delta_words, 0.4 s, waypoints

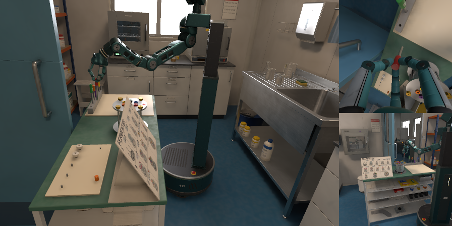R -426 396 1269, -23 96 -14, 97 23 -2, 13, tips 0 -14 152, 14 8 152, -13 7 152. Base. Camera 655, 2 43 90, 100 -5 0

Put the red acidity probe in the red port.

R right 81 up 47 near 54 tipaway 1 ccw 9 tipright 1 close 13t500515492i481490488m519489488 B500500500
